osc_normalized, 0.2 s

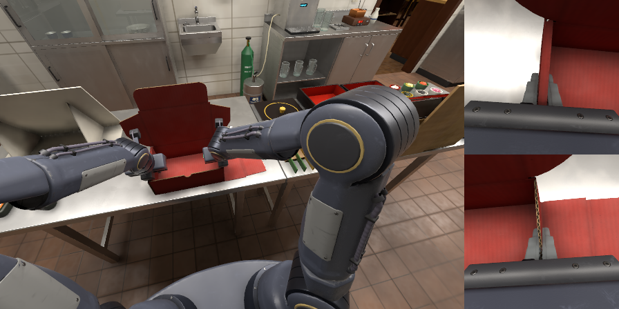R 503 -77 21, 52 0 -85, 0 -100 0, 2. L 498 152 23, 48 0 -88, 0 -100 1, 10. Base. Camera 47 -18 548, 65 -16 -74, -23 -97 0

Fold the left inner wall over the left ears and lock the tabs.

[0.003, 0.001, -0.002, 0.000, 0.000, 0.000, 1.00, 0.002, 0.001, 0.055, 0.000, 0.000, 0.000, 1.00, 0.000, 0.000, 0.000]
